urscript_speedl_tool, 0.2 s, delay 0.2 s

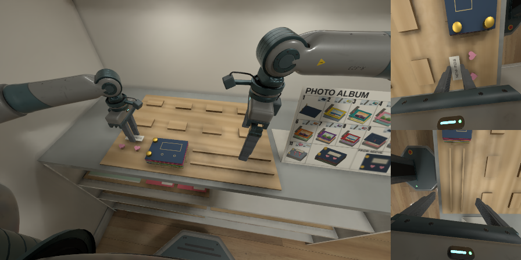R 159 359 293, 0 100 1, 28 -1 96, 128. L -274 492 419, 0 100 0, -15 0 -99, 29. Base. Head 9 47. Camera 526, 0 73 68, 100 0 0

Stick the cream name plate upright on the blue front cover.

speedl(in_tool([0.000, 0.000, 0.000, 0.00, 0.00, 0.00]), a=5) # right
rq_move(0) # right
speedl(in_tool([0.049, 0.010, -0.106, 0.00, 0.00, 0.00]), a=5) # left
rq_move(211) # left
set_base([0.000, 0.000, 0.00])
set_head([0.00, 0.00])
